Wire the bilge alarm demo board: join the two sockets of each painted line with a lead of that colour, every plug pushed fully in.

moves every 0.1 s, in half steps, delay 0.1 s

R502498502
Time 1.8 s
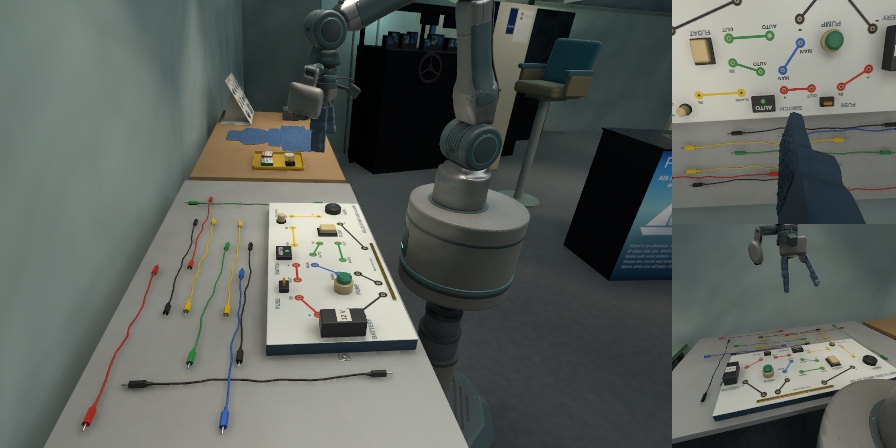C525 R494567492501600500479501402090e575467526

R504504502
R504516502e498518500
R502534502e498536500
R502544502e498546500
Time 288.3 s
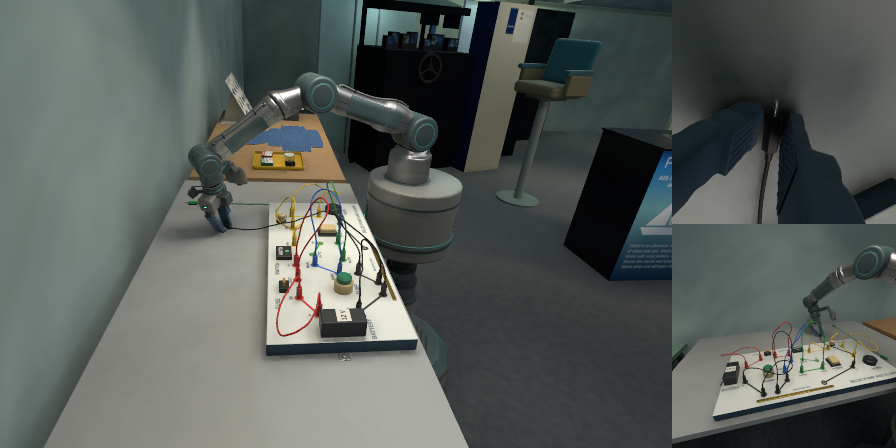C525 R422654555512594533533465588019e488546572

hold
hold
R502478500500498506500
R500456502500492514500
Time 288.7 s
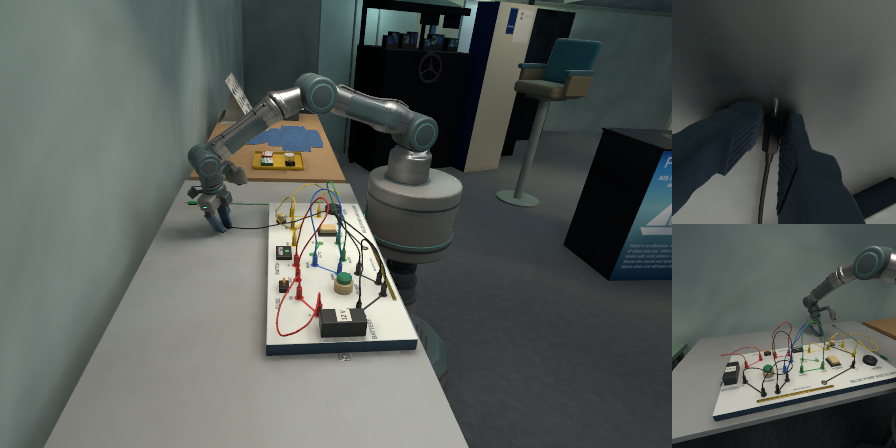C525 R422653555512594533533465588019e488546572

R496442502500484530500
R494442504499476544515
R494442502499470550500
R492446500499470552500
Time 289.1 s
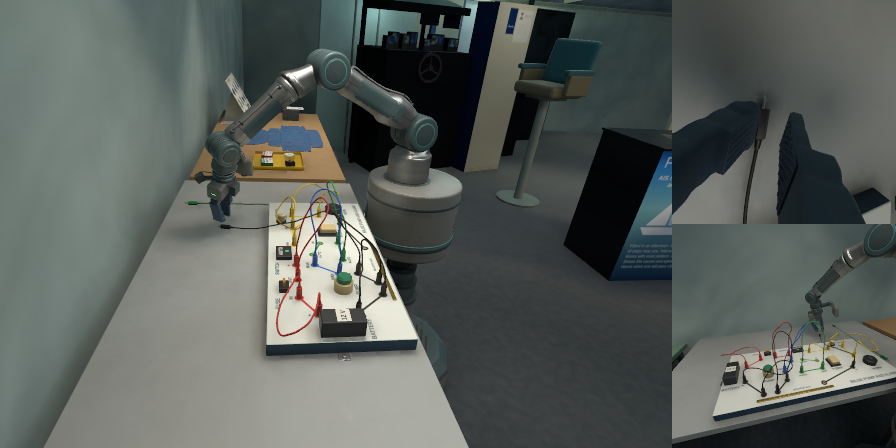C525 R421642555485593532528473592027e497529573

R492452500499472550500
R496458502499474544500
R502466504500476538500
R504478506500480534500
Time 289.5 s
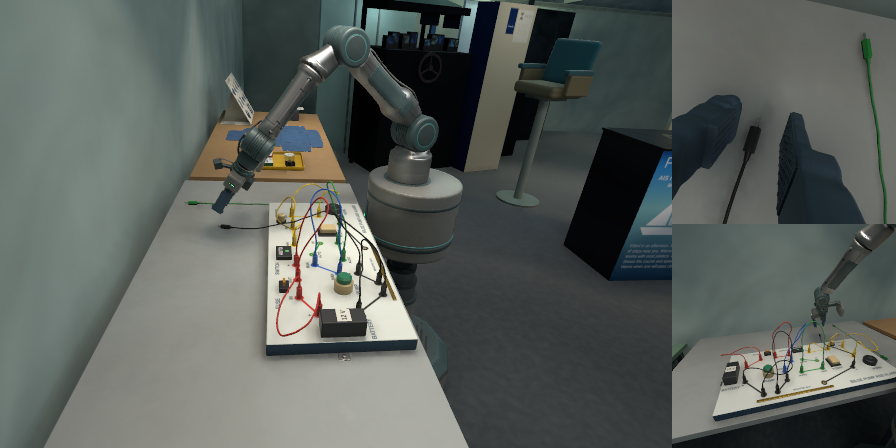C525 R419633555448582525516481597035e508513575

R504496504500484530500
R500512504502484528500
R498520502502482530500
R498522502500482534500
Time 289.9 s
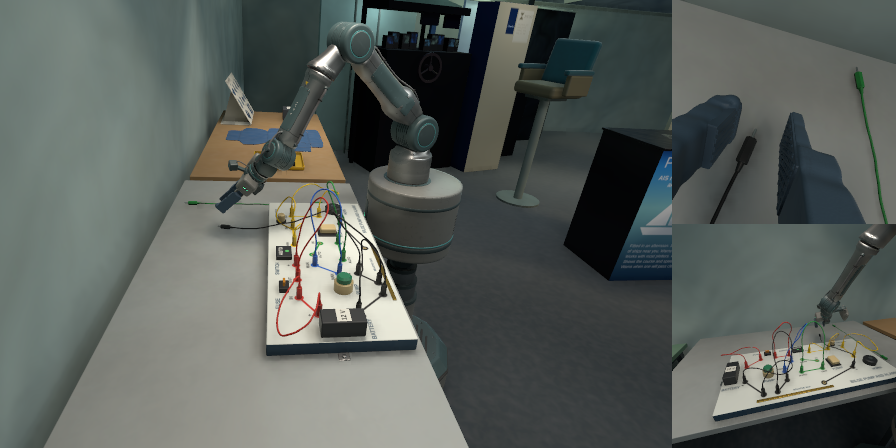C525 R420634556429568517507483598035e511510575

R498528498498480536500
R498534496498480534500
R498538496498486522500
R500536498
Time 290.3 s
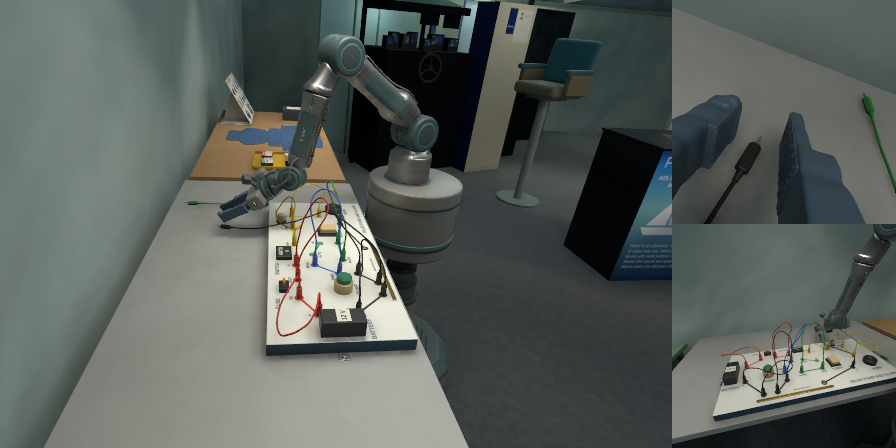C525 R419641555414550506497484599035e505518571

R502520500
hold
hold
R502498502
R502498502500500500489
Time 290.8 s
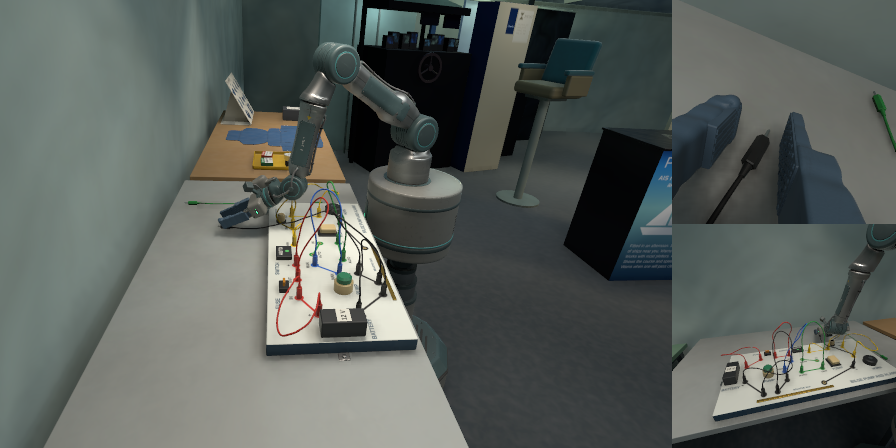C525 R419645555413549504496485599035e502524569

R502502500
R504504500500502502500
R504508498
R504508498502502500500
